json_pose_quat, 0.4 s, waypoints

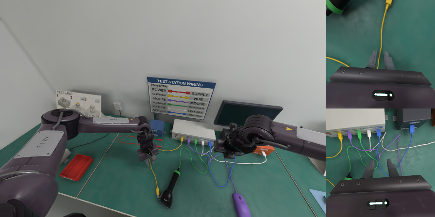R 494 -206 180, 35 0 -94, 0 -100 0, 36. L 417 161 42, -15 -10 -98, -61 79 1, 20. Base. Camera 140 18 710, 76 17 -63, 22 -98 0
{"right": {"position": [0.494, -0.206, 0.180], "rotation": [0.000, -0.984, -0.001, -0.177], "gripper": 0.036}, "left": {"position": [0.417, 0.161, 0.042], "rotation": [0.086, 0.320, -0.943, 0.025], "gripper": 0.020}, "base": [0.000, 0.000, 0.000]}

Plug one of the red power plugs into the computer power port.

{"right": {"position": [0.494, -0.206, 0.179], "rotation": [-0.001, -0.985, 0.001, -0.172]}, "left": {"position": [0.415, 0.159, 0.014], "rotation": [0.081, 0.320, -0.944, 0.026]}}
